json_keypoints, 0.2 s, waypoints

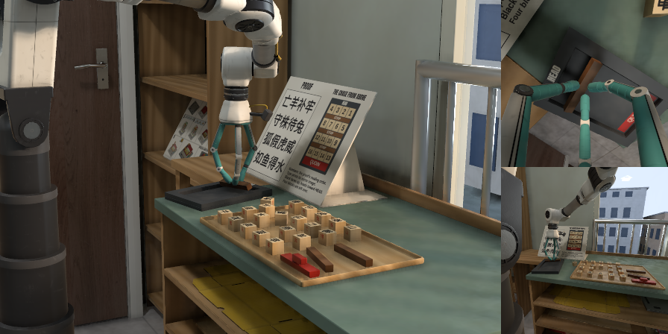R 555 113 820, -1 3 -100, -99 -15 0, 14, tips 0 -16 199, 9 7 199, -11 7 198. Base. Camera -399 -1488 1267, 52 83 -22, 85 -53 0
{"arm": {"points": [555.5, 109.1, 939.7, 571.7, 115.2, 819.7, 537.8, 110.0, 819.8], "thumb": [0.0, -15.7, 199.5], "index": [9.2, 7.2, 198.8], "middle": [-11.0, 7.4, 198.2]}, "base": [0.0, 0.0, 0.000]}

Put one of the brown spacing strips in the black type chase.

{"arm": {"points": [555.2, 114.5, 936.7, 575.2, 116.8, 816.7, 535.5, 110.7, 816.7], "thumb": [0.0, -19.7, 199.5], "index": [16.2, 9.2, 198.8], "middle": [-17.0, 9.4, 199.2]}, "base": [0.0, -0.2, 0.000]}
